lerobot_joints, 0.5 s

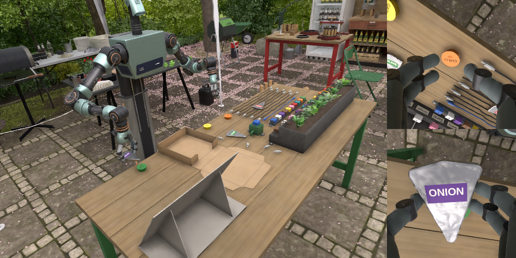R joints -8 57 104 56 -90 -89, 391 -464 88, 0 1 -100, -19 98 1, 59, tips 0 -44 145, 12 36 146, -12 29 146. L joints -6 40 128 43 -93 -41, 426 298 151, 31 -14 -94, -36 90 -25, 30, tips 0 24 146, 12 -23 147, -12 -23 147. Torso joints 748. Base. Camera 1410 -1085 832, -58 66 -48, 77 63 -8
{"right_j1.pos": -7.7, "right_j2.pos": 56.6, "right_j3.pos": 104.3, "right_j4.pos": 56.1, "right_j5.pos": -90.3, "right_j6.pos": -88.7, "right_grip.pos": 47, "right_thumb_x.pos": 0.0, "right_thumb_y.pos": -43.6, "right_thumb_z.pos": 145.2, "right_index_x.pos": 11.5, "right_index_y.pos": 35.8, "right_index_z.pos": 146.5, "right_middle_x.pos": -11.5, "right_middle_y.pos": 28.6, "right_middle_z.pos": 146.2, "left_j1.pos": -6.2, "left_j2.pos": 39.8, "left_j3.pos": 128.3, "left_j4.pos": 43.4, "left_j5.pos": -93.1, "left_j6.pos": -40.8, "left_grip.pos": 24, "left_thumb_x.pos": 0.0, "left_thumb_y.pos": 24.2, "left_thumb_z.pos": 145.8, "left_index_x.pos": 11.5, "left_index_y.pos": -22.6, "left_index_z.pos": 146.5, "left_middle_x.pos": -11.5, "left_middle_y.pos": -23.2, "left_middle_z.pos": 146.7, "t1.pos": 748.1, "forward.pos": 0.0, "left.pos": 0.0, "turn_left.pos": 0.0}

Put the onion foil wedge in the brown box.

{"right_j1.pos": -8.1, "right_j2.pos": 57.2, "right_j3.pos": 104.1, "right_j4.pos": 56.7, "right_j5.pos": -89.6, "right_j6.pos": -88.9, "right_grip.pos": 35, "right_thumb_x.pos": 0.0, "right_thumb_y.pos": -34.7, "right_thumb_z.pos": 144.6, "right_index_x.pos": 11.5, "right_index_y.pos": 29.4, "right_index_z.pos": 145.7, "right_middle_x.pos": -11.5, "right_middle_y.pos": 21.0, "right_middle_z.pos": 144.8, "left_j1.pos": -6.0, "left_j2.pos": 38.9, "left_j3.pos": 128.9, "left_j4.pos": 42.5, "left_j5.pos": -94.1, "left_j6.pos": -40.9, "left_grip.pos": 24, "left_thumb_x.pos": 0.0, "left_thumb_y.pos": 24.1, "left_thumb_z.pos": 145.8, "left_index_x.pos": 11.5, "left_index_y.pos": -22.9, "left_index_z.pos": 146.2, "left_middle_x.pos": -11.5, "left_middle_y.pos": -22.9, "left_middle_z.pos": 146.6, "t1.pos": 748.1, "forward.pos": 35.2, "left.pos": 144.1, "turn_left.pos": 0.9}
